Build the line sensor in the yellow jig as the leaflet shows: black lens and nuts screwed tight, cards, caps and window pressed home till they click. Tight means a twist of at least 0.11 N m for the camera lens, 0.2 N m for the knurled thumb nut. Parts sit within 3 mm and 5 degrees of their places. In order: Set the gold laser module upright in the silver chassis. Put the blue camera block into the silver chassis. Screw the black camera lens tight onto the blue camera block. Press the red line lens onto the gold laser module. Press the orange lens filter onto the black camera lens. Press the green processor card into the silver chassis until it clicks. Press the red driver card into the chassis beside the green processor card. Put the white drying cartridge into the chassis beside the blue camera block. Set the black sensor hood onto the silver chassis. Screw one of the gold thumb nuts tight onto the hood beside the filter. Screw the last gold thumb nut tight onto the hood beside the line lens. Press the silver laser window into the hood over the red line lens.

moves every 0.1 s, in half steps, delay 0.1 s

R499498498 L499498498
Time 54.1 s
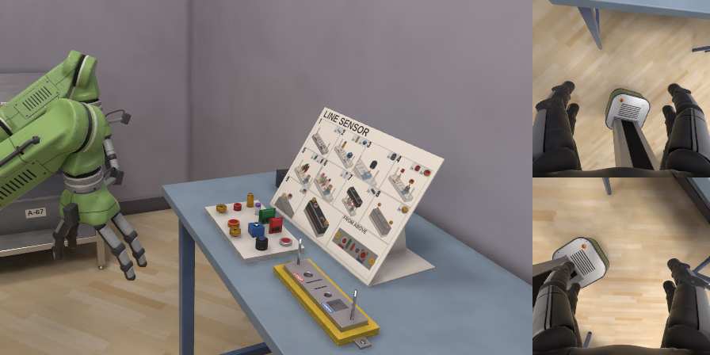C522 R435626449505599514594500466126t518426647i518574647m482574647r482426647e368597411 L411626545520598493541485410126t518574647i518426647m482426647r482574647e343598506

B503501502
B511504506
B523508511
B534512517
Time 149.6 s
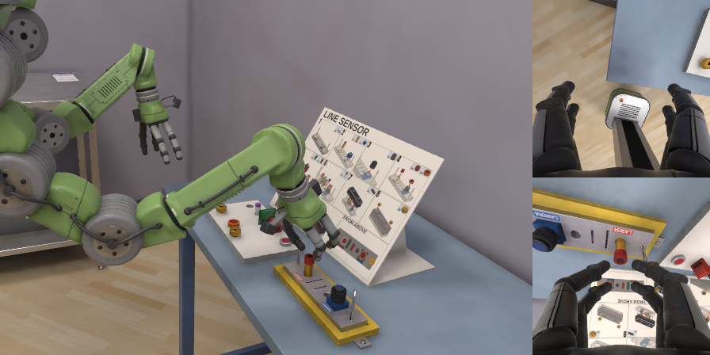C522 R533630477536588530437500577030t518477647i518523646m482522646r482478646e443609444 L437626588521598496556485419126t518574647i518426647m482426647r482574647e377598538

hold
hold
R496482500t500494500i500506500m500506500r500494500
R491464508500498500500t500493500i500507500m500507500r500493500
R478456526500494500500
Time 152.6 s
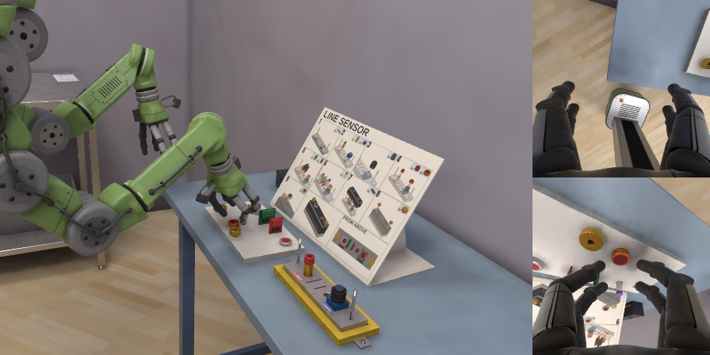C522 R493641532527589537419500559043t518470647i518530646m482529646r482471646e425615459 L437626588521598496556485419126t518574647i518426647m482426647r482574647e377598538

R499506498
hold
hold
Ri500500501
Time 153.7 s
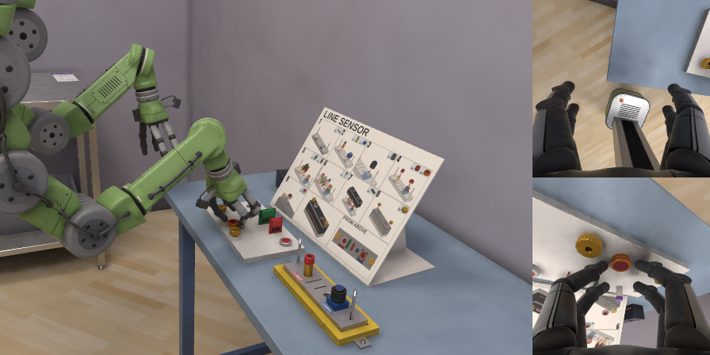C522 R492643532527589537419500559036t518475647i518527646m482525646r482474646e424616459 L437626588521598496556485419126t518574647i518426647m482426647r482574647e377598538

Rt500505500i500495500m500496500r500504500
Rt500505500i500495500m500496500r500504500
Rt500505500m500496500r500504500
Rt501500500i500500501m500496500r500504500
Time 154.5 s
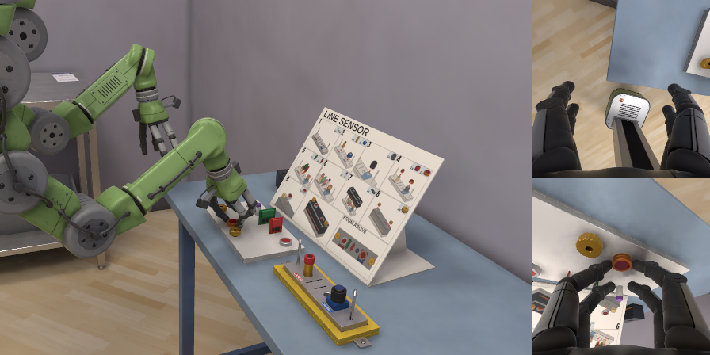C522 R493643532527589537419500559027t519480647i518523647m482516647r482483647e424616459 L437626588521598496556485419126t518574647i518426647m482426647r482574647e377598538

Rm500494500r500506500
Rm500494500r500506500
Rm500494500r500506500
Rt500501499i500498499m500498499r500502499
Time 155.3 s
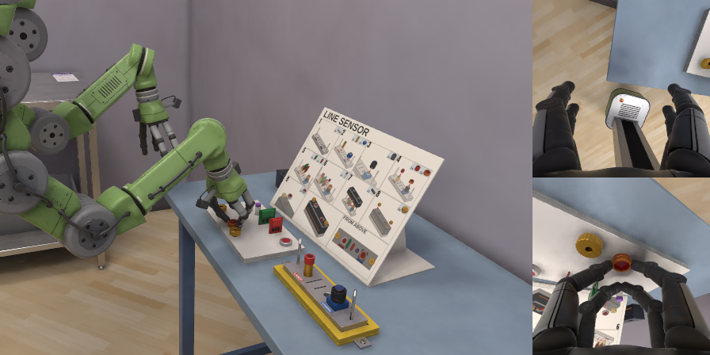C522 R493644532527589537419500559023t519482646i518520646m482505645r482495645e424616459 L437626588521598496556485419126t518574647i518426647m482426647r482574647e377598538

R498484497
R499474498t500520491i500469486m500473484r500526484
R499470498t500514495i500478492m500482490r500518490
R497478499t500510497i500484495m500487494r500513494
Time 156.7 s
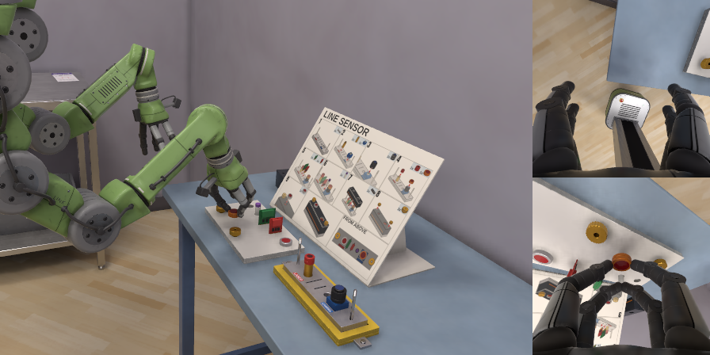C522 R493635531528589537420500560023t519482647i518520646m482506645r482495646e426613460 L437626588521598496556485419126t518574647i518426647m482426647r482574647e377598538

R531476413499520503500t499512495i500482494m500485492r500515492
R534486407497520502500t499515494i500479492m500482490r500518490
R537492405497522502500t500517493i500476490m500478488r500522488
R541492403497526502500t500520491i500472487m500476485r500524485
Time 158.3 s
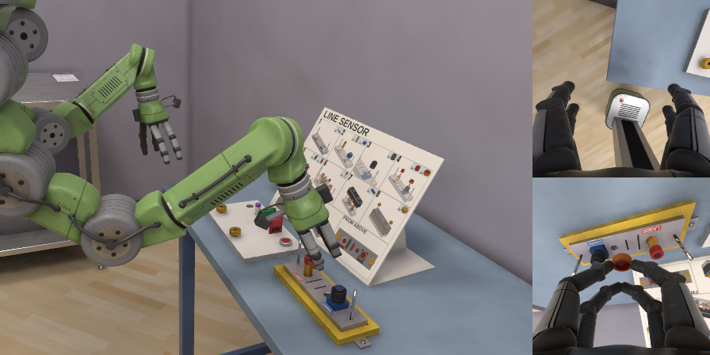C522 R538626459543590509480500598021t518483646i518520646m482505645r482495645e444608442 L437626588521598496556485419126t518574647i518426647m482426647r482574647e377598538

R533512465500512496500
R513520486
R501514497499502498500
Rt500517493i499473489m500478487r500522487
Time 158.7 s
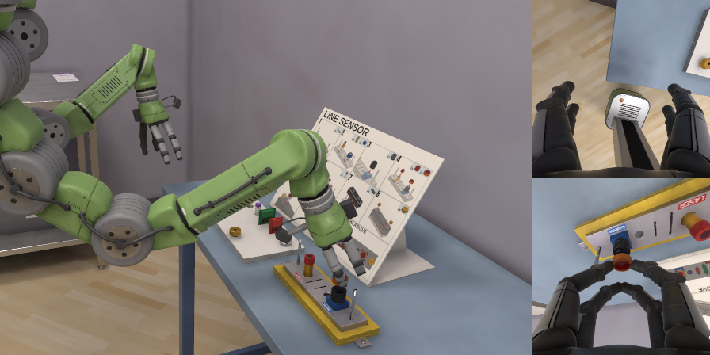C522 R546629450545589506489500599021t518483646i518520646m482505645r482495645e449606440 L437626587521598496556485419126t518574647i518426647m482426647r482574647e377598538

R497500502t500510496i499483494m500486493r500514493
Rt500509497i499484495m500487494r500513494
Ri499484494
Ri499484494
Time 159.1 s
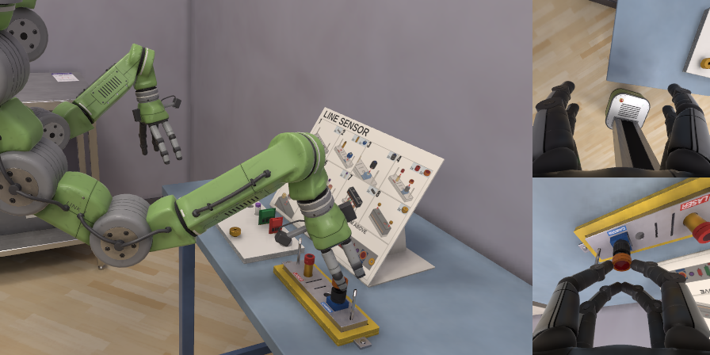C522 R546629450546589505489500599023t518482646i518521646m482505645r482495645e448607440 L437626588521598496556485419126t518574647i518426647m482426647r482574647e377598538

hold
hold
R497502499t500511495i499484494
R497506499i499485494
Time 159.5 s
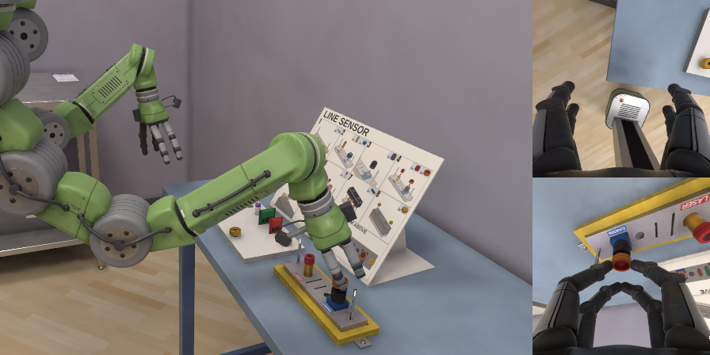C522 R546629450546589505489500599023t518482646i518520646m482505645r482494646e448607440 L437626588521598496556485419126t518574647i518426647m482426647r482574647e377598538

R497508499i499484494
R497510499t500511496i499484494
Ri499484495
R498502501i498484494
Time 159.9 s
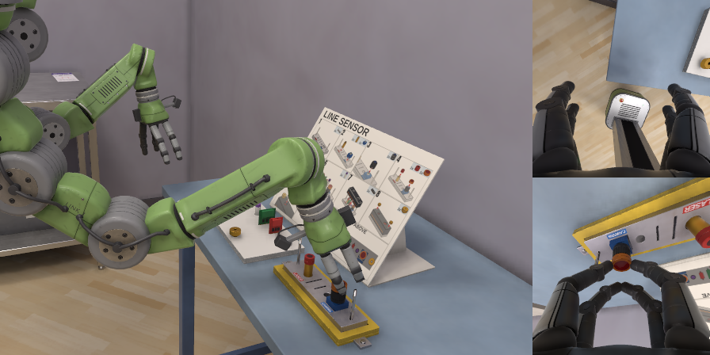C522 R546632450546589505489500599023t518482646i518520646m482505645r482494646e447608440 L437626588521598496556485419126t518574647i518426647m482426647r482574647e377598538

Ri498484494
Ri498484494
Ri498485495
Ri498485495
Rt500512495i498483494m500485492r500515492
Rt500515494i498479492m500482490r500518490
Rt500519492i498474489m500477486r500523486
R499504498t501521491i498471487m500474484r500526484
R499508498t501523489i498468484m500472481r500529481
R497512499t500524488i498466483m500470480r500530480
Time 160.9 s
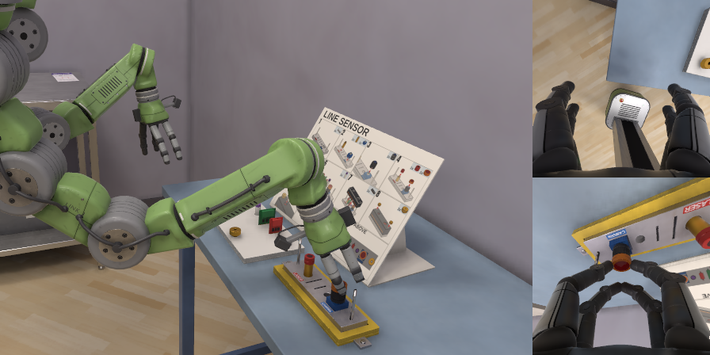C522 R546632450546589505489500599022t518482646i518520646m482505645r482495645e447608440 L437626588521598496556485419126t518574647i518426647m482426647r482574647e377598538

R497516499i498466483
R497520499t500523489i498466484m500471481
R497522499i498466484
Ri498466484
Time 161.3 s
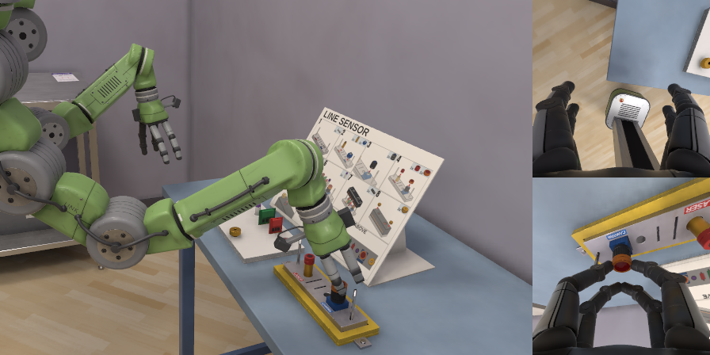C522 R546632450546588505489500599022t518483645i518520646m482505645r482495645e447608440 L436626588521598496556485419126t518574647i518426647m482426647r482574647e377598538

Ri498466484
R497508499i498466484
R497498499i498466484
R497494499i498466483
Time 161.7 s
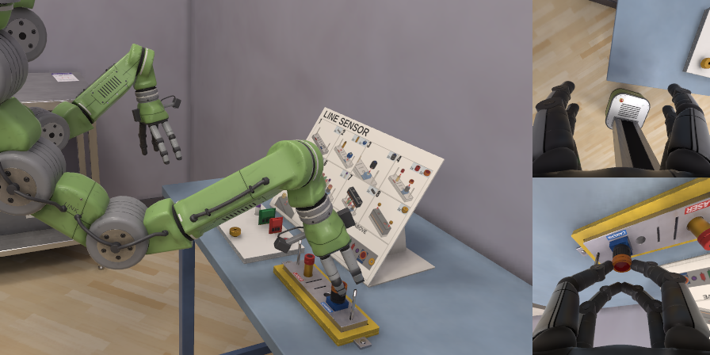C522 R546632450546589505489500599022t518483645i518520646m482505645r482495645e447608440 L437626588521598496556485419126t518574647i518426647m482426647r482574647e377598538

R497490499i498466483
R497490499t500520491i498469486m500474484r500527483
Rt500514495i497478492m500482491r500518490
R497494499t500510497i497484495m500488494r500513494
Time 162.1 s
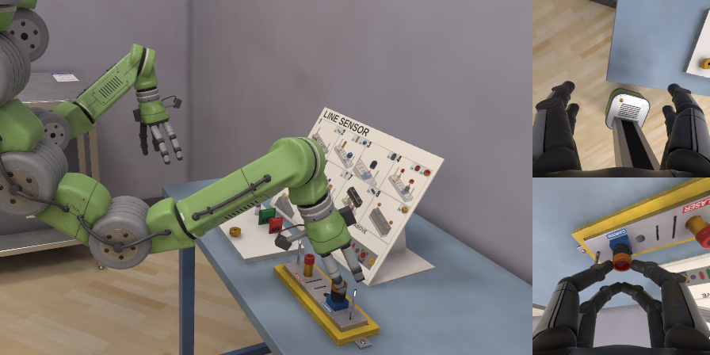C522 R546631450545589505489500599022t519483645i518520646m482505645r482495645e448607440 L437626588521598496556485419126t518574647i518426647m482426647r482574647e377598538

Ri497484495
Ri497484495
Ri497484494
Ri497484494
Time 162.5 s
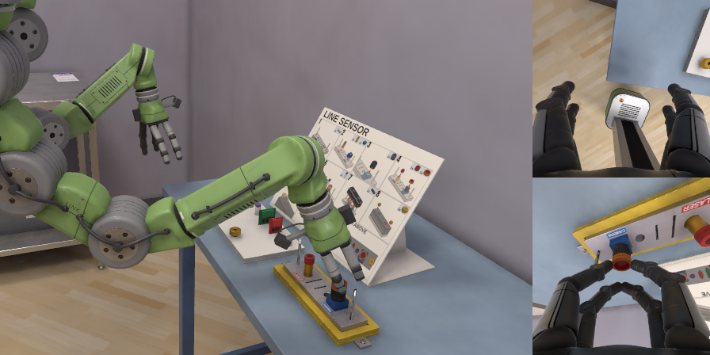C522 R546631450546589505489500599023t519482646i518520646m482505645r482495645e448607440 L437626588521598496556485419126t518574647i518426647m482426647r482574647e377598538

Ri497484494
R497498499i497484494
R497502499i497484494
R497506499i497484494
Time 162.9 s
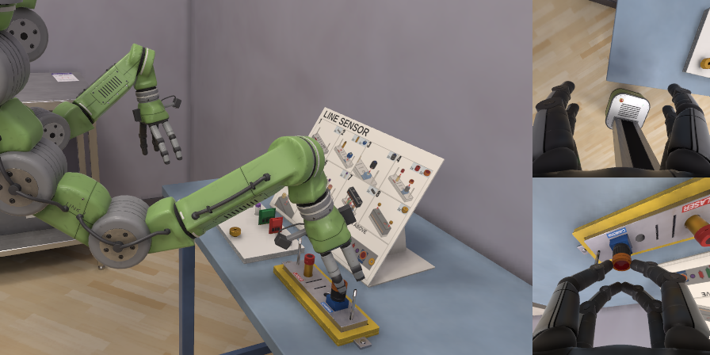C522 R546631450546589505489500599023t519482646i518520646m482505645r482495645e447607440 L437626588521598496556485419126t518574647i518426647m482426647r482574647e377598538

Ri497484494
R498502501i497484494
Ri497484494
R497500499i497484494
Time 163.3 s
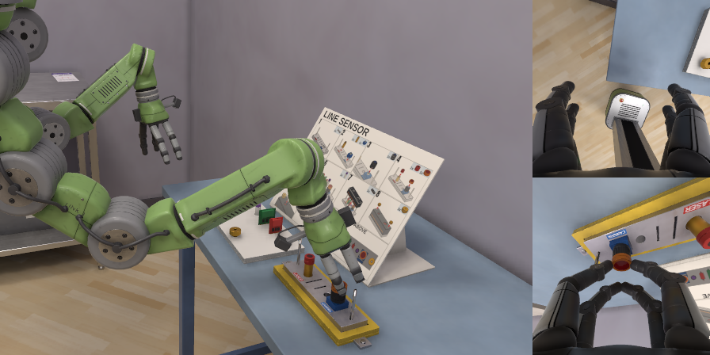C522 R546632450546589505489500599023t519482646i518520646m482505645r482495645e447608440 L437626588521598496556485419126t518574647i518426647m482426647r482574647e377598538

Ri497485494
Ri497485494
Ri497485494
Ri497484495
Rt500508497i498488496m500490495r500510495
Rt500503499i499496499m500496499r500504499
Rt500499500i500501500m500501500r500499500
Rt500499500i500501500m500501500r500499500
Rt500498500i500501500m500502500r500498500
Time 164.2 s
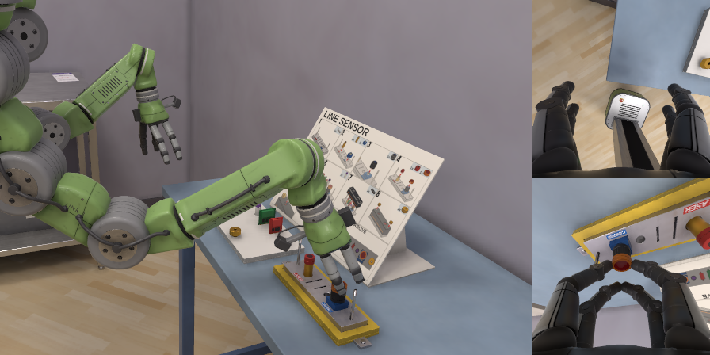C522 R546632450546589505489500599026t519481647i518522646m482507646r482493646e447608440 L437626588521598496556485419126t518574647i518426647m482426647r482574647e377598538

Rt500498500i500502500m500502500r500498500
Rt500494500i500506500m500507500r500493500
Rt500492500i500510500m500517500r500483500
Rt500495500i500507500m500516501r500483501
Rt500499500i500502500m500512501
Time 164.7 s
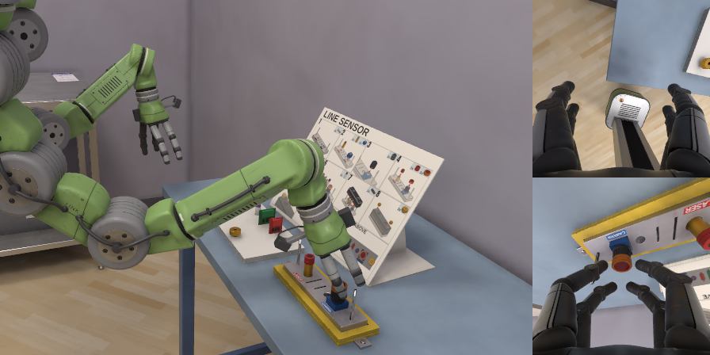C522 R546632450546589505489500599041t519473647i518530646m482518646r482482646e447608440 L437626588521598496556485419126t518574647i518426647m482426647r482574647e377598538

R497496499i500498500
R497484499i500496500r500498500
R499476498
R500480500m500501500
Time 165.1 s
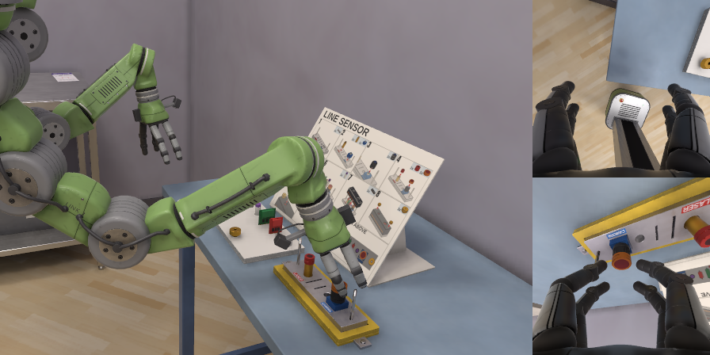C522 R546630450546589505489500599040t519473647i518528646m482526647r482474647e447607440 L437626588521598496556485419126t518574647i518426647m482426647r482574647e377598538

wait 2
R499498498
hold
R497498499
hold
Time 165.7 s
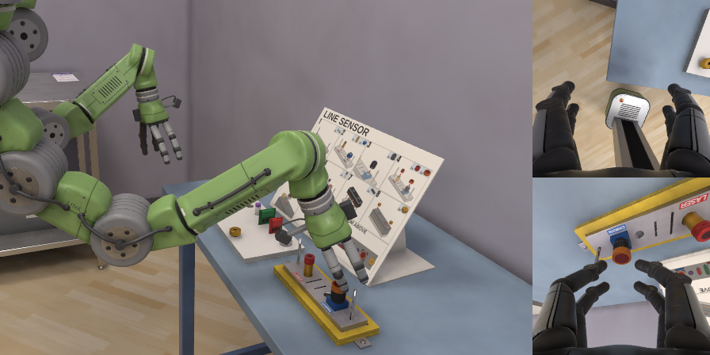C522 R546628450546589505489500599038t519473647i518527646m482527647r482474647e448606440 L437626588521598496556485419126t518574647i518426647m482426647r482574647e377598538

hold
R496484505t500503500i500498500m500497500r500503500
R493470516499498503500t500505500i500495500m500495500r500505500
R479466544496496509500t500505500m500495500r500505500
R469470574495492512500t500501500i500499500m500499500r500501500
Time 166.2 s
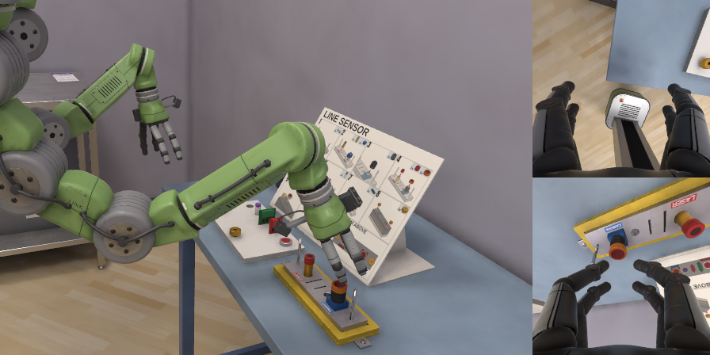C522 R545625453544590505488500599032t519477647i518524646m482524647r482477647e449605441 L437626587521598497556485419126t518574647i518426647m482426647r482574647e377598538

R462482589495492512500t500505499i500494499m500493498r500507498
R458492596495492515500t500501500i500498500m500499500r500501500
R458500598496490516500t500503499i500497499m500496499r500504499
R459498600496490516500t500499501i500501501m500502501r500498501
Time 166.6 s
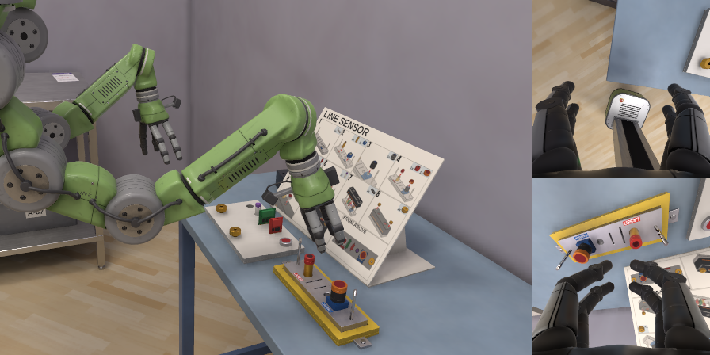C522 R537622473535594503482503598025t519480646i518520646m482520646r482481646e450601449 L437626588521598496556485419126t518574647i518426647m482426647r482574647e377598538

R459500600496490516500
R459498600496488516500
R459498600497488518500t500499500
R457498601497488518500
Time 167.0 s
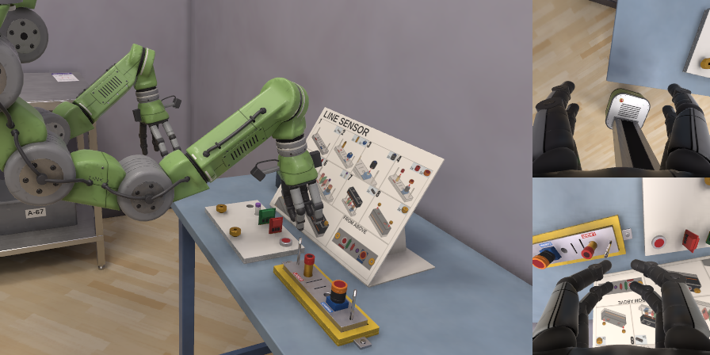C522 R528622494523597502474504596026t519479647i518521647m482521647r482479647e451596460 L437626588521598497556485419126t518574647i518426647m482426647r482574647e377598538

R458500598497488518500
R458500598498488517500
R458502596499490514500
R461504592500492512500
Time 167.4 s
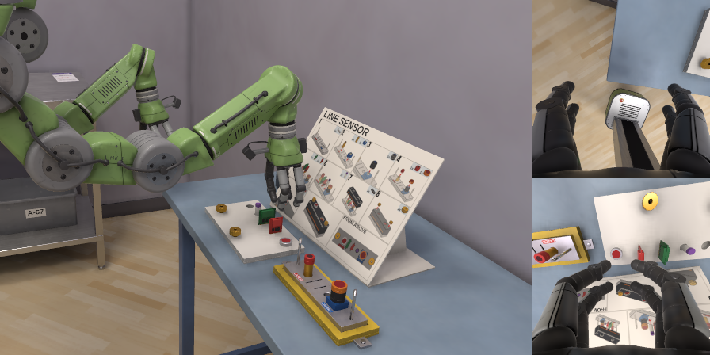C522 R518623517510600500465503594027t519479647i518521647m482521647r482479647e453588472 L437626588521598496556485419126t518574647i518426647m482426647r482574647e377598537

R463512584500492512500
R468522569500492512500
R480532542502494508500
R492534514502496503500
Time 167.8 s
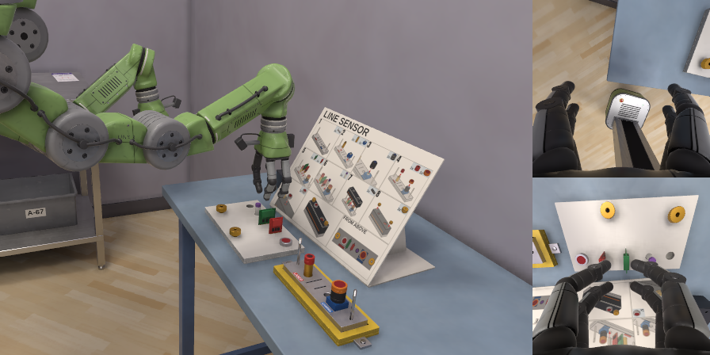C522 R511626534501600499460501591027t519479647i518521647m482521647r482479647e454581483 L437626588521598496556485419126t518574647i518426647m482426647r482574647e377598537

R499522498
R500506496
hold
hold
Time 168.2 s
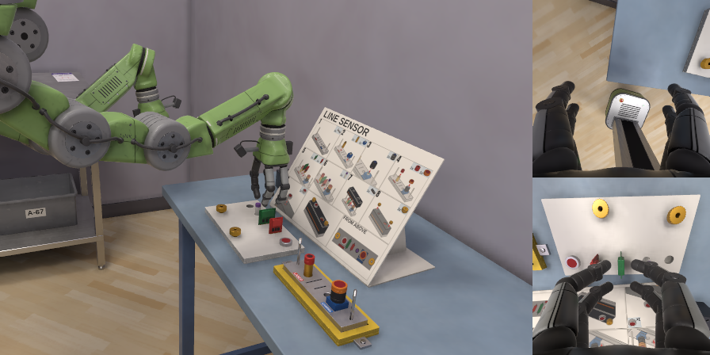C522 R510631535500600499459501591027t519479647i518521647m482521647r482479647e454582484 L437626588521598496556485419126t518574647i518426647m482426647r482574647e377598537

hold
hold
hold
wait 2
R500498496
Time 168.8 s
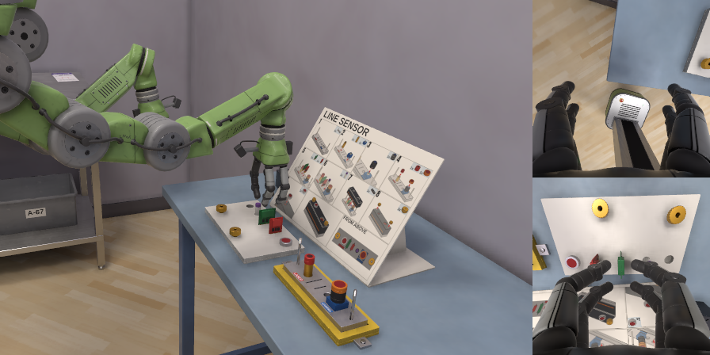C522 R511631535500600500459500591027t519479647i518521647m482521647r482479647e454582484 L437626588521598496556485419126t518574647i518426647m482426647r482574647e377598537

R499498494
hold
hold
hold
R498520497
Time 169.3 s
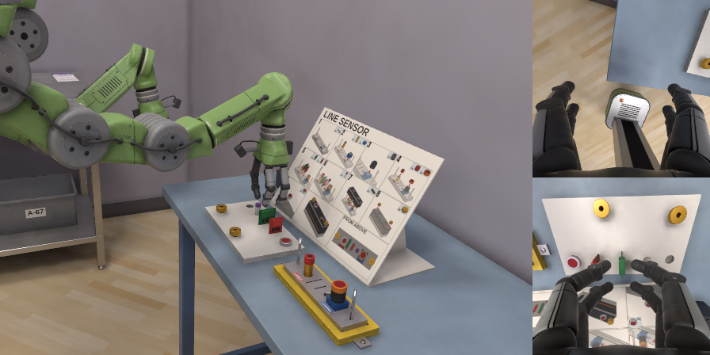C522 R511630534500600500459500591027t519479647i518521647m482521647r482479647e454583483 L437626588521598496556485419126t518574647i518426647m482426647r482574647e377598537

R496538498
R497540499
R499532498
R498518497
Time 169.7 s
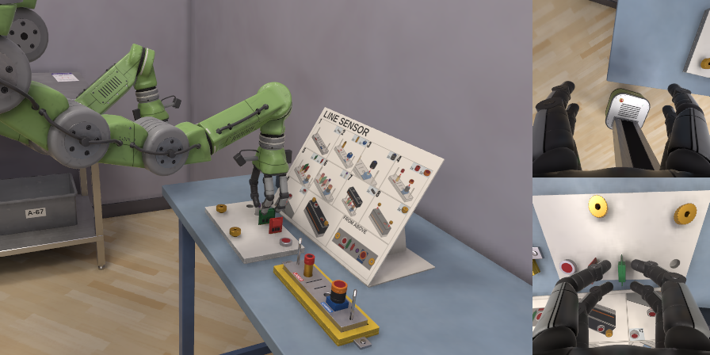C522 R510637534500600499459500591027t519479647i518521647m482521647r482479647e454585483 L437626588521598496556485419126t518574647i518426647m482426647r482574647e377598537

R498504497
hold
hold
hold
Rt500506500i500494500m500495500r500505500
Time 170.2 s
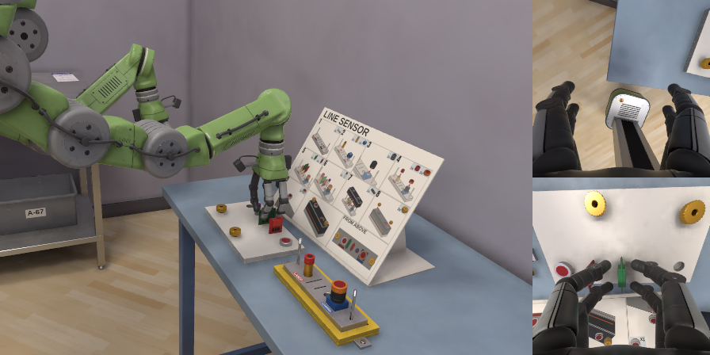C522 R510639534500600500459500591027t519479647i518521647m482521647r482479647e453586483 L437626588521598496556485419126t518574647i518426647m482426647r482574647e377598537

hold
Rt500506500i500494500m500495500r500506500
Rt500506500i500494500m500495500r500506500
Rt500506500i500494500m500495500r500506500
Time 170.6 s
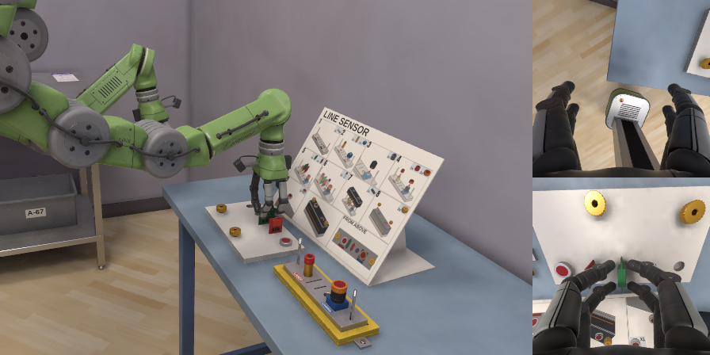C522 R510639534500600500459500591013t519486647i518515647m482515647r482486647e453586483 L437626588521598496556485419126t518574647i518426647m482426647r482574647e377598537

Rt500506500i500494500m500495500r500506500
Rt500501500i500498500m500494500r500506500
Rt500509495i500486493m500487494r500513494
Rt500518490i500473485m500474486r500525485
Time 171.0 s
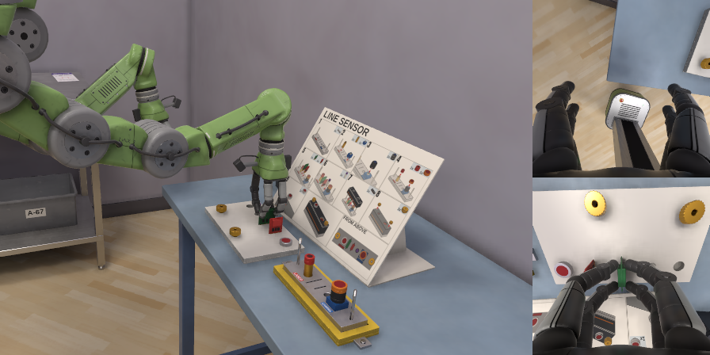C522 R510639534500600500459500591007t519489647i518512648m482513648r482489648e453586483 L437626588521598496556485419126t518574647i518426647m482426647r482574647e377598537

Rt500521488i500469482m500470482r500530481
R499490498i500471483
R498474497t499516491m500469481r500532480
R498462497m500468481r500533480
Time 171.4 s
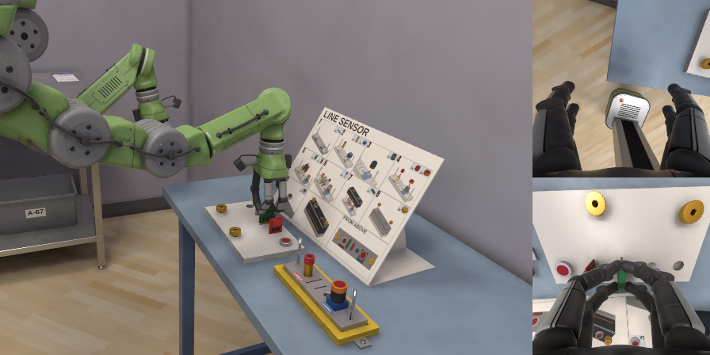C522 R511638534500600500459500591000t519495644i518506644m482511646r482489646e453586483 L437626588521598496556485419126t518574647i518426647m482426647r482574647e377598538

R498460497t499517490i500474484m500468480r500533479
R498470497t499518490i500473484r500534479
Rt499518489i500472482m500467479r500534478
R499496498
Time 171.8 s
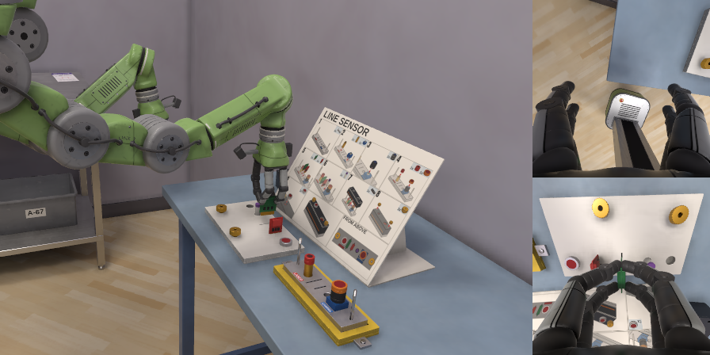C522 R510631534500600500459500591000t519495644i518506645m482511646r482490646e454583483 L437626588521598496556485419126t518574647i518426647m482426647r482574647e377598537

hold
hold
hold
R499482491
R503466482
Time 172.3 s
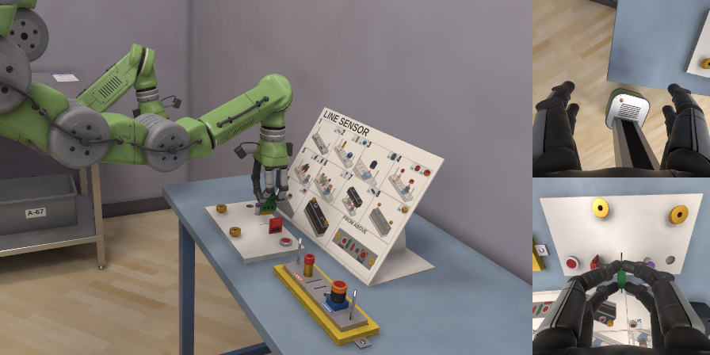C522 R511631534500600500459500591000t519495644i518506645m482511646r482490646e454583484 L437626588521598496556485419126t518574647i518426647m482426647r482574647e377598537

R512458456
R521458428
R525464412
R528474405500500500500
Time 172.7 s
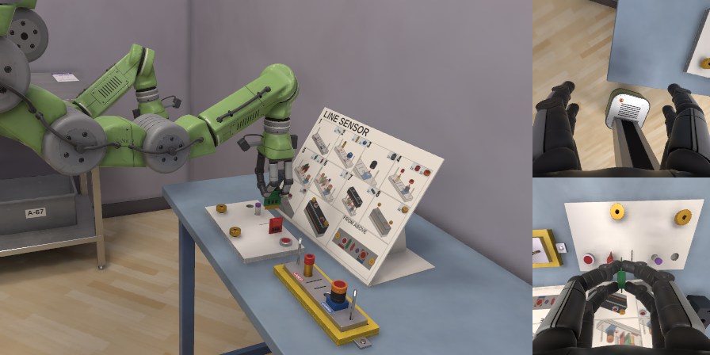C522 R513624526501600500459500591000t519495644i518506645m482511646r482490646e455582479 L437626588521598496556485419126t518574647i518426647m482426647r482574647e377598537

R531478401500498500500
R531480399500498500500
R531480399
R531480399499500498500
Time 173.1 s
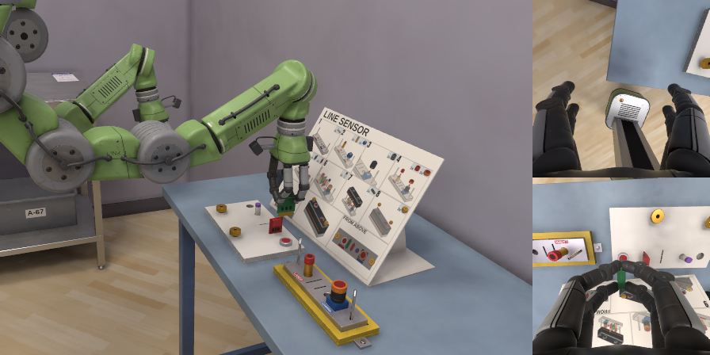C522 R520619506501600501458499591000t519495644i518506645m482511646r482490646e457582468 L437626588521598496556485419126t518574647i518426647m482426647r482574647e377598538

R530480400
R530484400499498498500
R531500401
R530522409i500472483
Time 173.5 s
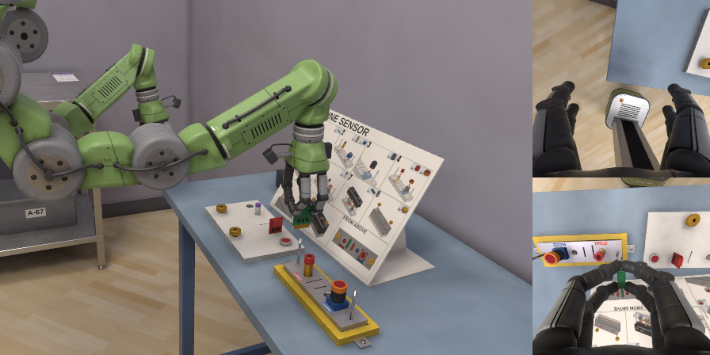C522 R527615484502600501457500590000t519495644i518506645m482511646r482490646e459580457 L437626588521598496556485419126t518574647i518426647m482426647r482574647e377598538

R521552432
R511574459499498498500
R503574482
R499558494501500497500
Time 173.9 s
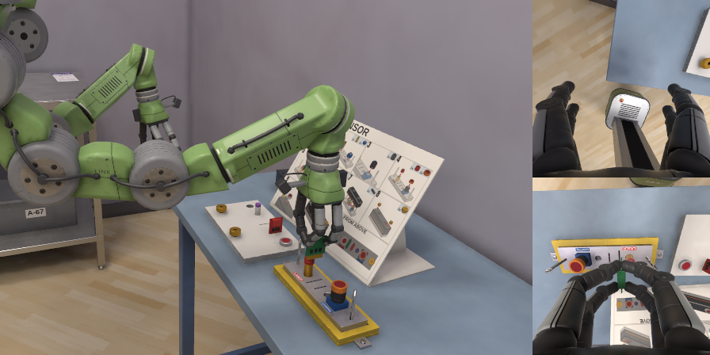C522 R533625469502600501456500590000t519495644i518506645m482511646r482490646e460587450 L437626587521598496556485419126t518574647i518426647m482426647r482574647e377598538

R497532499
hold
hold
hold
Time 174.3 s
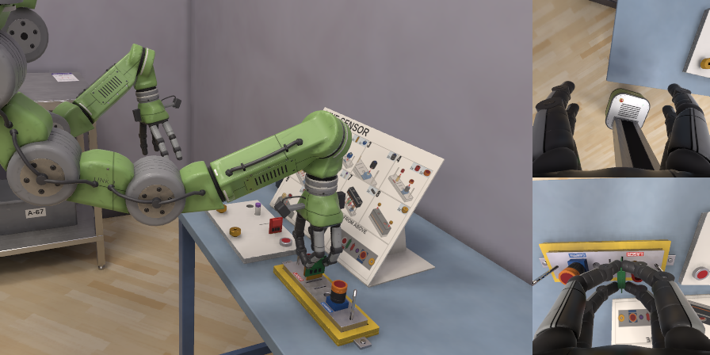C522 R533633469503600502456500590000t519495644i518506645m482511646r482490646e459592450 L437626588521598496556485419126t518574647i518426647m482426647r482574647e377598537

hold
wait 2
R497500502
Re494460501
Re496460500
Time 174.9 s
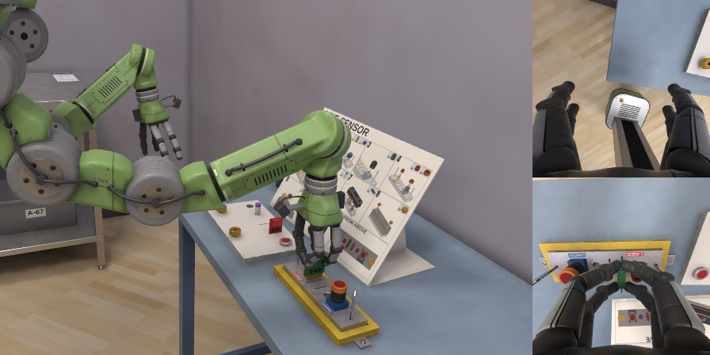C522 R533633469503600502456500590000t519495644i518506645m482511646r482490646e459592450 L437626588521598496556485419126t518574647i518426647m482426647r482574647e377598538

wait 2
R497500499
R497502499
R499504498
hold
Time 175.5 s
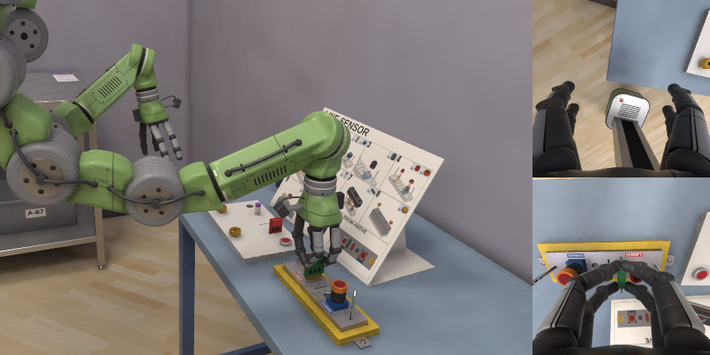C522 R533634469503600502456500590000t519495644i518506645m482511646r482490646e459593450 L437626588521598496556485419126t518574647i518426647m482426647r482574647e377598538

R500500500
R498502501
R496502500
R495502499t500518490i500473484r500535478
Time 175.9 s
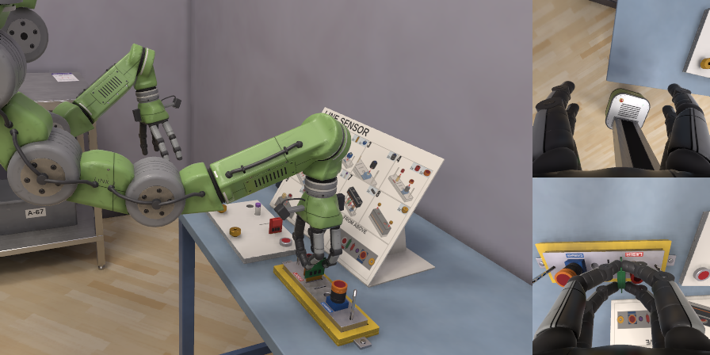C522 R533635469503600502456500590000t519495644i518506645m482511646r482490646e459593450 L437626588521598496556485419126t518574647i518426647m482426647r482574647e377598538

hold
R497502499
hold
R497502499
hold
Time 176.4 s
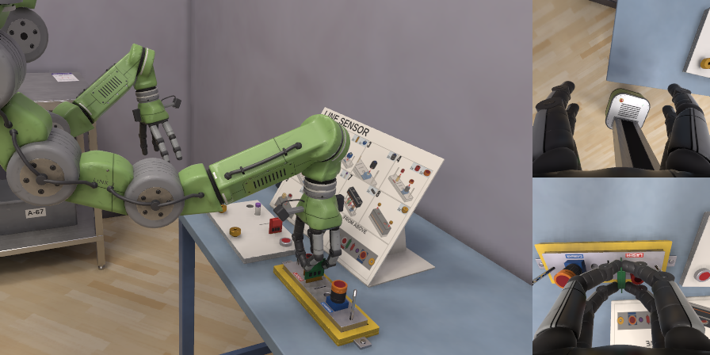C522 R533635469504600501456500590000t519495645i518507645m482511646r482490646e459593450 L437626588521598496556485419126t518574647i518426647m482426647r482574647e377598538

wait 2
R497504499
R497508499
R497512499
R497514499
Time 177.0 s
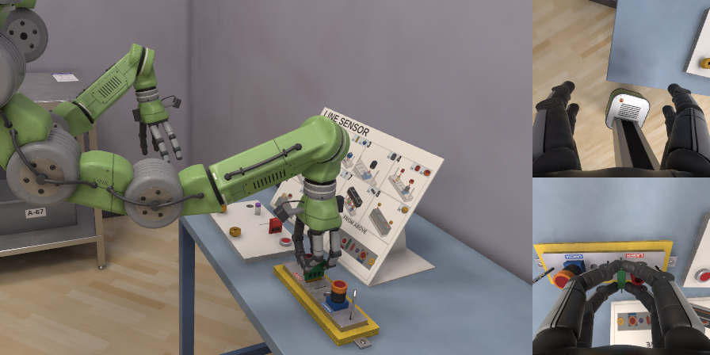C522 R533636469504600502456500590000t519495645i518507645m482511646r482490646e459594450 L437626588521598496556485419126t518574647i518426647m482426647r482574647e377598538

R497516499
R497518499
R499518498
R497518499
